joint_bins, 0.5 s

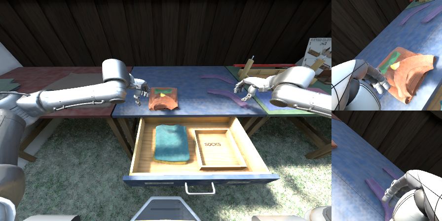R joints 37 90 -43 120 54 -42 48, 639 -422 919, 21 4 -98, 96 17 21, 44, tips 14 21 134, 24 80 135, 6 81 135, -11 81 131. L joints 64 58 -59 130 50 -78 65, 604 122 918, 3 -1 -100, -94 34 -3, 59, tips 12 -13 134, 25 -88 135, 7 -89 135, -11 -89 132. Torso joints 601. Base. Head 0 45. Camera 137 -1 1302, 70 0 -71, 0 -100 0

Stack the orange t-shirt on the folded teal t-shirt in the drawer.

129 127 128 127 128 128 127 107 128 128 128 128 128 128 128 128 128 128 128 128 135 114 124 106 131 125 127 124 129 124 128 128 132 128 128 133 128 128 132 128 128 128 128 128 128 128
